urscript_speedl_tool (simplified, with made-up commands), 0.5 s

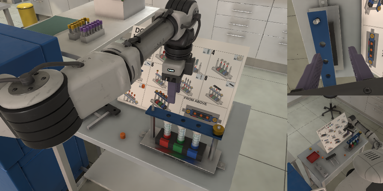R 83 391 521, 0 100 -2, 37 2 93, 45. Base. Camera 579, -1 61 79, 100 1 0

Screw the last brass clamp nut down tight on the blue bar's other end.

speedl(in_tool([0.169, 0.068, 0.012, 0.00, -0.01, -0.71]), a=5)
rq_move(150)
set_base([0.000, 0.000, 0.000])
